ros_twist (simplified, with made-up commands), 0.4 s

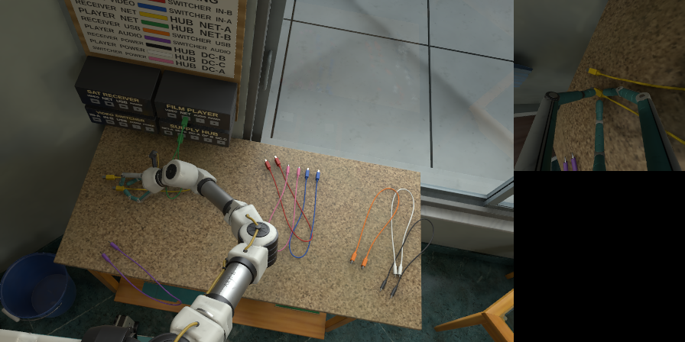R 583 104 32, 7 71 -70, -8 -69 -72, 17, tips 0 -15 199, 13 7 200, -13 8 199. Base. Camera 17 -293 1419, 45 -3 -89, 11 -99 8

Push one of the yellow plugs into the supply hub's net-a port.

twist: {linear: {x: 0.000, y: 0.009, z: -0.031}, angular: {x: 0.00, y: 0.00, z: 0.00}}
gripper: {position: 0.017}
thumb: {thumb_x: 0.000, thumb_y: 0.000, thumb_z: 0.000}
index: {index_x: 0.000, index_y: 0.000, index_z: 0.000}
middle: {middle_x: 0.000, middle_y: 0.000, middle_z: 0.000}
cmd_vel: {linear: {x: 0.000, y: 0.000}, angular: {z: 0.000}}
